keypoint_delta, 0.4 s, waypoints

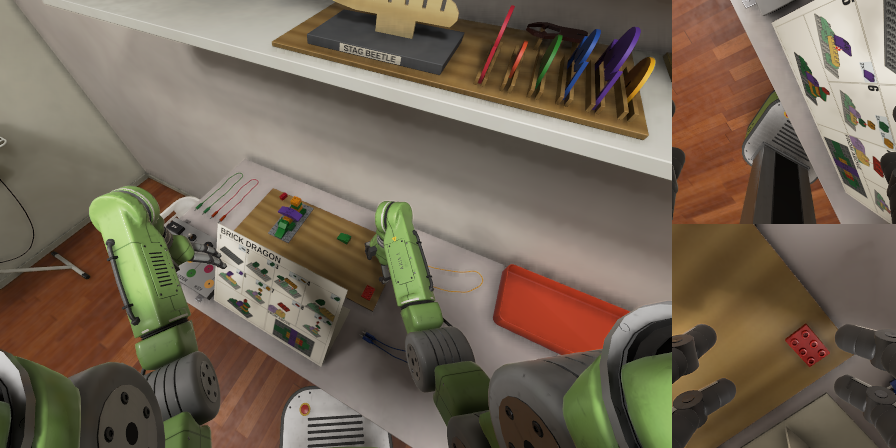R 141 774 391, 0 100 0, 38 0 -92, 70, tips 18 -48 147, 18 38 140, -18 40 143, -18 -40 142. L -357 617 286, 0 100 0, 81 0 58, 126, tips 18 74 147, 18 -74 147, -18 -74 147, -18 74 147. Base. Camera 900, 0 81 58, 100 0 0

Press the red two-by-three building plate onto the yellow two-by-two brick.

R478552468480500459516500539t500516486i500491490m500489488r500510489 L500500500 B500500500
